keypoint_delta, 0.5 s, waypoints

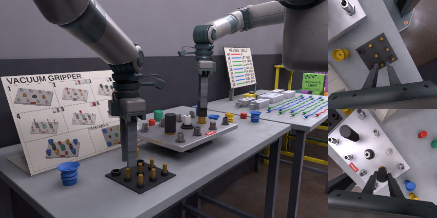R 150 200 1030, 1 100 0, -1 0 100, 37. L -90 276 659, 0 100 0, 44 0 -90, 30. Base. Camera 340, 0 21 98, 100 0 0

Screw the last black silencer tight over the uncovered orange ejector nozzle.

R500508500500499510500500491 L500500500 B500500500
